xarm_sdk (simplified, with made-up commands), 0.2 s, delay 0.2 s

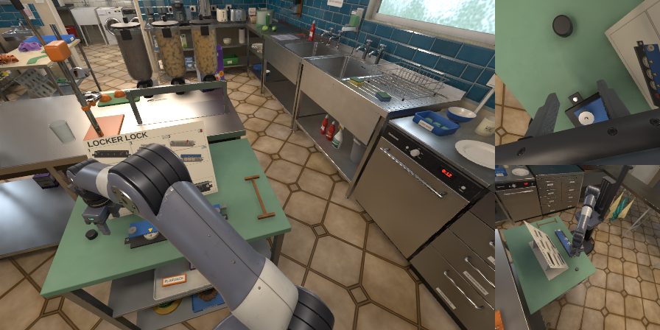R 562 360 84, 6 14 -99, 91 -42 -1, 56. Base. Camera 17 119 693, 67 -31 -67, -42 -91 0
arm.set_servo_cartesian([561.8, 359.7, 84.0, -179.6, -8.7, 65.1])
arm.set_gripper_position(429)
base.move(0.0, 0.0, 0.0)

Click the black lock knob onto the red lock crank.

arm.set_servo_cartesian([595.5, 420.8, 85.4, -179.7, -19.0, 67.7])
